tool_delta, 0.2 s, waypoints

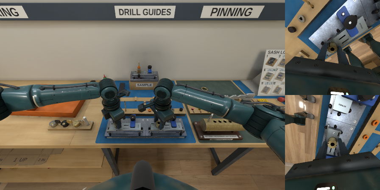R 78 472 333, 0 100 0, -48 0 88, 35. L -122 471 332, 1 100 1, 62 0 -79, 32. Base. Head 0 41. Camera 547, 0 66 75, 100 0 0

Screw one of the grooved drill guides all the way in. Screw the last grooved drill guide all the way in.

R500500500500500500506 L500500500500500500509 B500500500 E499499
